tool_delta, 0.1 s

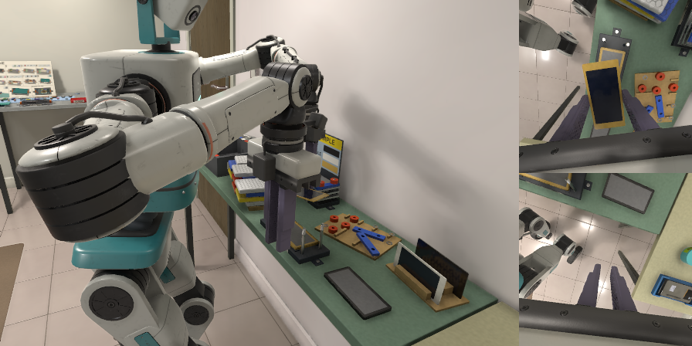R 39 324 506, 0 100 0, 58 0 -82, 20. L 106 344 771, 2 100 -10, 70 6 71, 64. Base. Camera 500, 1 37 93, 100 -2 0

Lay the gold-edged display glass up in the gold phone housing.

R500500500500500500500 L512505511499512527497 B500500500
